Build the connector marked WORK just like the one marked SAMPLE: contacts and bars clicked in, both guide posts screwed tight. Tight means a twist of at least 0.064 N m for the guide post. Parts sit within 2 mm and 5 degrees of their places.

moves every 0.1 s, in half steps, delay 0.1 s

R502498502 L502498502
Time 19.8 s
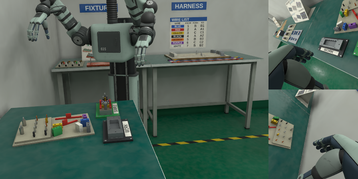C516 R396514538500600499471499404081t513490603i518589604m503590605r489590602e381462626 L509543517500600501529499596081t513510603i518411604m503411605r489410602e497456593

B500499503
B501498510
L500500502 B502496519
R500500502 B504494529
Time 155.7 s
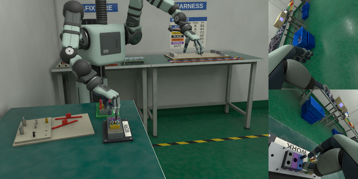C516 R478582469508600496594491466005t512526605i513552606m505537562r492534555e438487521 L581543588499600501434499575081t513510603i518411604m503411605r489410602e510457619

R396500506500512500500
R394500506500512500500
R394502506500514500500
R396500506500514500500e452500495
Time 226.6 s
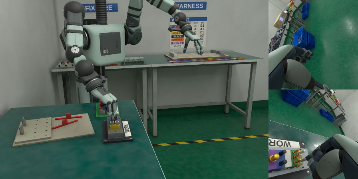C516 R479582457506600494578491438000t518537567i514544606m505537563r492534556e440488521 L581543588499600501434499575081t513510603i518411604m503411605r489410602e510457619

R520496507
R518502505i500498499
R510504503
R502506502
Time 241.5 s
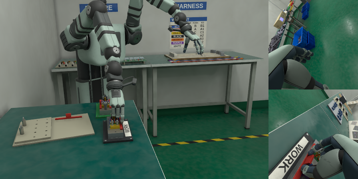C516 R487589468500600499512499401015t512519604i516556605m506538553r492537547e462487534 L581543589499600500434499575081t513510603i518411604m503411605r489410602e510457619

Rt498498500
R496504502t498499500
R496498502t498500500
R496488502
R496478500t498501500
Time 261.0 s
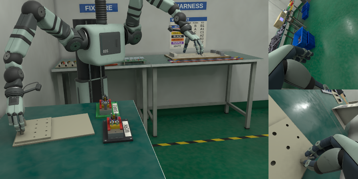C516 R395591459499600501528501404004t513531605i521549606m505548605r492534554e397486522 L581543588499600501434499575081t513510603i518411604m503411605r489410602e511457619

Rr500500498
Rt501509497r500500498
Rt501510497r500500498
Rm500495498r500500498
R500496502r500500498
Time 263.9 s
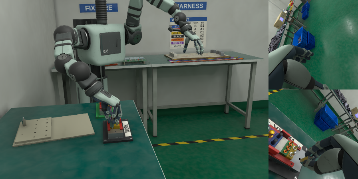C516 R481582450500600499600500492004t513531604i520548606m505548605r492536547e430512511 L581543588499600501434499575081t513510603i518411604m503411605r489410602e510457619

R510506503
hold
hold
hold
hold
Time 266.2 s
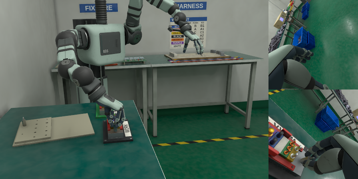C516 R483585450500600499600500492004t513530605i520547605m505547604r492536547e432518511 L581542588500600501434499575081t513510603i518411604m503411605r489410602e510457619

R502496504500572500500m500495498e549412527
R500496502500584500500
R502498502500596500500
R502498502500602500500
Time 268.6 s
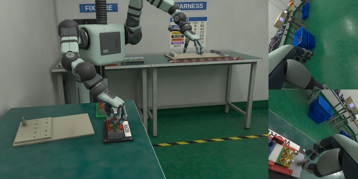C516 R484583450500600499598500481014t513526604i520553605m505553605r492534553e435506513 L581542588499600501434499575081t513510603i518411604m503411605r489410602e511457619

R500508506500462500500
R500506504498462500500
R498508500498464500500e528592509
R498506504500472500500
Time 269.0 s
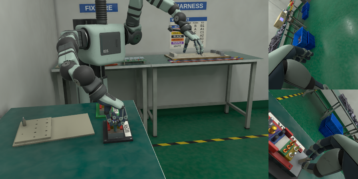C516 R483585450500600498600501510014t513526604i520553605m505553605r492534555e432524511 L581542588499600500434499575081t513510603i518411604m503411605r489410602e510457619

R499500510502484498500
Rt500503500i500497500m500497500e508498502
R500496508500500500500t500505500i500495500m500495500
R498496506500502500500
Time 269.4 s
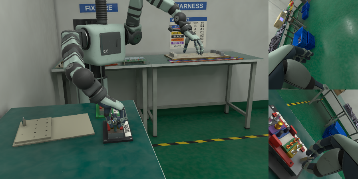C516 R483585450500600499598500520012t513527604i520552605m505551605r492534555e436531512 L581543588499600501434499575081t513510603i518411604m503411605r489410602e510457619

Rt500505500i500495500m500495500e494484500
R502496504498512502500t500499500i499500500m500495500e480462493
R502496506498532502500m500495500
R500498508500548500500t500505499i499497499m500499499e474418495
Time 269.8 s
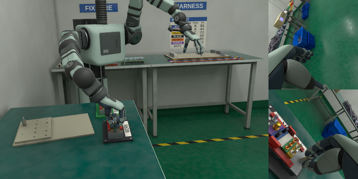C516 R483585450499600498600501509008t513527605i520550606m505545606r492534555e432521511 L581543588499600501434499575081t513510603i518411604m503411605r489410602e510457619

R498498508500554498500t501512497i499493498m500498498r500500499e494420504
R500498506500558498500t502516495i499491498m499496497r500500497e515428511
R502498506502580498500t503516495m499494497
R502498504502604500500t504517494i498492497m499493496
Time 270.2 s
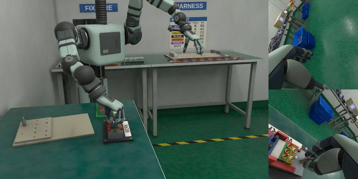C516 R483585450500600499596499472005t511530605i520548606m505546605r492534553e431508512 L581542588500600501434499575081t513510603i518411604m503411605r489410602e510457619

R502498506500616502500i498492497r500500498
R502498506500618502500t505517494r500500498
R504498504498618502500i498491496r500500498
R504498504498618502500
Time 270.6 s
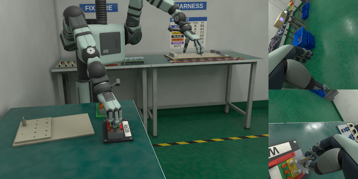C516 R483585450500600500534500406004t511530605i520548606m504545604r492534551e444492520 L581543588499600501434499575081t513510603i518411604m503411605r489410602e510457619

R504498504498618502500m500494497r500500498
R504498502498612502500
R506498504498572500500
R506496504500530500500t504513496i499493498m500496499r500500499
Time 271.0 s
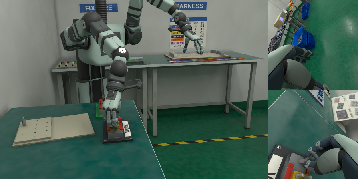C516 R483585451499600499466498406004t511530605i520547605m505545604r492534549e457499524 L581543588499600500434499575081t513510603i518411604m503411605r489410602e510457619

R504494504t502504499i500498499m500498499r500501500
R502492502500492500500t500499500i500501500m500500499r500500501
R502484502500450500500m500500499
R502478502502406498500m500501500
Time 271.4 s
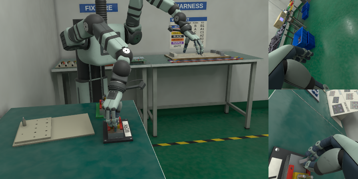C516 R483584450499600499474498403008t510527605i520549606m505546605r492534549e457498525 L581543588499600501434499575081t513510603i518411604m503411605r489410602e510457619

R500478506502386498500t501500500i500501500m500501500
R498484506502382498500t501497500i500503500m500503500
R500492502502380498500i500504500m500505500r500500503
R500500500500380500500t501498500r500500504
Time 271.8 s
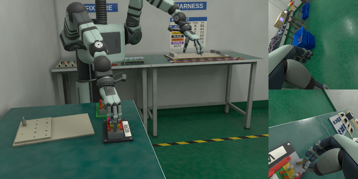C516 R483580451500600499545499411010t511527605i520550605m505548605r492534550e443489521 L581542589499600500434499575081t513510603i518411604m503411605r489410602e510457619

R500506502500382500500m501503501r500500504
R500510504500386500500r500500503
R496512504500412500500
R496512504500442500500m500501500e485586481
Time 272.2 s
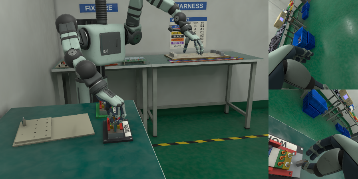C516 R484582450500600499596500473014t512526605i520553606m505552606r492534554e432501514 L581543588499600501434499575081t513510603i518411604m503411605r489410602e510457619

R500508504500458500500r500500501e491574487
R500506504500462500500
R500506504500462500500e518588499
R500508502498462502500
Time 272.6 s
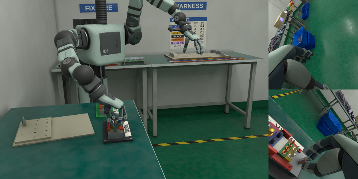C516 R483584450500600498600500504015t512525605i520553606m505553605r492534555e431517511 L581542588500600500434499575081t513510603i518411604m503411605r489410602e510457619

R498506506500474500500
Rt501503500i500499500m500499500
Rt501506500i500495500m500495500e502496500
R500494506500502500500t500507500i500494500
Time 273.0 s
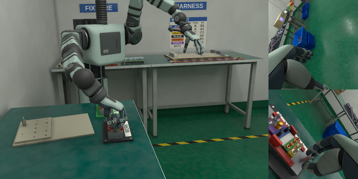C516 R483586450500600499598500519013t512527605i520552606m505552605r492534555e436531512 L581543588499600501434499575081t513510603i518411604m503411605r489410602e510457619

Rt500505500i500494500m500494500
R500496506500502500500t500500499i500499499m500494499
R502496506498516500500m500494500
R502498506498534500500t501507498i499496499m500499499
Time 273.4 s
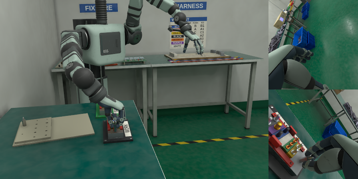C516 R483586450500600498599501515007t512527605i520549605m505545606r492534555e434527511 L581543588499600501434499575081t513510603i518411604m503411605r489410602e510457619

R498496508500548498500t501515496i499493498m500499498r500500499
R498496508502550498500t502518495i499492498m500498497r500500497
R500498508500556500500t503516496m500496498e511424511
R504496506500578500500t505515495i498492497m499493497e531414524
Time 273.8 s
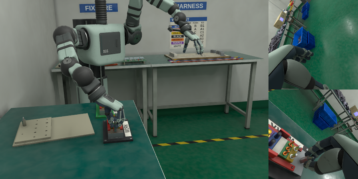C516 R483586450501600499599499484004t510531605i521548606m506547605r492534554e430512511 L581542588500600501434499575081t513510603i518411604m503411605r489410602e510457619

R504496506500602500500t506516495i498491497r500500498
R504498506500616500500t506518494m499492497r500500498
R504498506500618502500t507519493i498490496r500500498
R506498504500618502500i497489495m500497498r500500498
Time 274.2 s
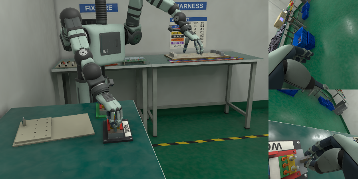C516 R482585450501600499561499421001t510532605i521548606m505543604r492534551e437495517 L581542588500600501434499575081t513510603i518411604m503411605r489410602e510457619

R506498504500618502500i496488495m500498499r500500498
R508498502498618502500
R506498502498612502500t507518493m500499499r500501498
R506496502498572500500
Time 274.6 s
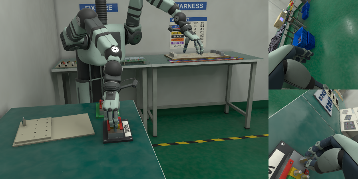C516 R483585451499600500473499404001t510531605i520548606m505542604r492534549e457499524 L581543589499600500434499575081t513510603i518411604m503411605r489410602e510457619

R506498502498528500500
hold
Rt508518493i498487495m500500501r499501499
R504496500t506514495i498490496m500499500r500501499
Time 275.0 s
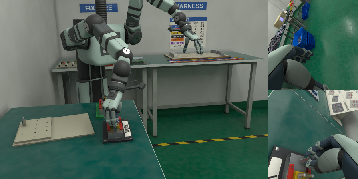C516 R483585451499600499461499408001t510532605i520548606m505542603r492535548e460502525 L581542588500600500434499575081t513510603i518411604m503411605r489410602e510457619

R504494500500502498500t502505499i499497499m500500499r501500500
R502490500500494498500t500499500i499501500m500500499r501499501
R502484500500452500500m500501500r500499501
R502478500502408500500i500501500m500502500
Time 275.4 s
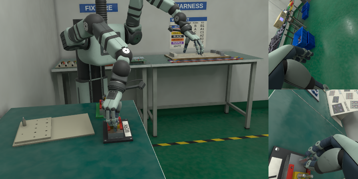C516 R483584450499600499473498404005t509529605i520549606m505543603r492535548e457498525 L581543588499600501434499575081t513510603i518411604m503411605r489410602e510457619

R504476504502384498500t501501499i500502500
R504484504502380498500t501498499i500504500m500504500
R502492504502380498500t501495500i500505500m500507501r500499503
R502498502500378500500t502496500i500502500m500507502r500499505
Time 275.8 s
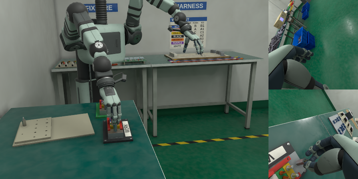C516 R483581450500600499544499410007t510529604i520552606m505546603r492535548e443489521 L581542589499600500434499575081t513510603i518411604m503411605r489410602e510457619

R502504502500380500500
R500510504500386500500m501503501r500500504
R496512504500410500500t501500500r500500503
R496512504498440500500e483584479
